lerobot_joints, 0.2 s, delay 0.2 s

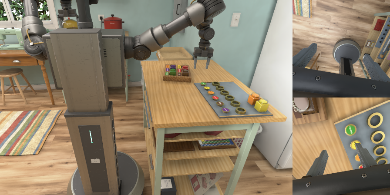R joints 25 128 -47 114 -61 25 -76, 214 -652 987, 1 0 -100, -11 -99 0, 66. L joints 145 16 -133 83 -77 54 142, 535 235 1181, 0 0 -100, 0 -100 0, 110. Torso joints 663. Base. Camera -893 -234 1390, 87 -5 -49, -6 -100 1
{"right_j1.pos": 25.2, "right_j2.pos": 128.2, "right_j3.pos": -46.6, "right_j4.pos": 114.0, "right_j5.pos": -61.3, "right_j6.pos": 25.0, "right_j7.pos": -76.3, "right_grip.pos": 60, "left_j1.pos": 145.0, "left_j2.pos": 15.6, "left_j3.pos": -133.3, "left_j4.pos": 82.6, "left_j5.pos": -77.2, "left_j6.pos": 54.4, "left_j7.pos": 142.3, "left_grip.pos": 100, "t1.pos": 662.8, "forward.pos": 0.0, "left.pos": 0.0, "turn_left.pos": 0.0}

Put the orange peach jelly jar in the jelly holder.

{"right_j1.pos": 29.6, "right_j2.pos": 130.4, "right_j3.pos": -63.8, "right_j4.pos": 101.2, "right_j5.pos": -56.9, "right_j6.pos": 28.4, "right_j7.pos": -97.6, "right_grip.pos": 60, "left_j1.pos": 145.0, "left_j2.pos": 15.5, "left_j3.pos": -133.3, "left_j4.pos": 82.6, "left_j5.pos": -77.2, "left_j6.pos": 54.4, "left_j7.pos": 142.3, "left_grip.pos": 100, "t1.pos": 662.8, "forward.pos": 0.0, "left.pos": 0.0, "turn_left.pos": 0.0}
